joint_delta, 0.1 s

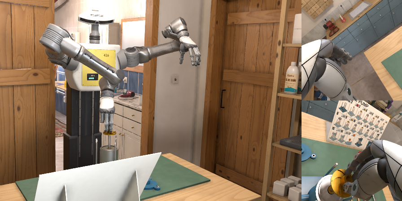R joints 97 46 -106 114 -121 79 -52, 554 -146 242, 0 0 -100, 85 -52 0, 11, tips 16 35 134, 26 65 136, 7 60 135, -11 46 60. L joints 69 97 -40 136 87 -80 61, 522 341 553, 0 0 -100, -100 0 0, 104, tips 9 10 133, 25 -112 135, 7 -113 135, -11 -113 131. Torso joints 928. Base. Camera 1878 -829 626, -81 56 -16, 56 83 4

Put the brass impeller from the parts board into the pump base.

R496498498499495499503489t497519493i497486495m500495498r500499501 B500500500
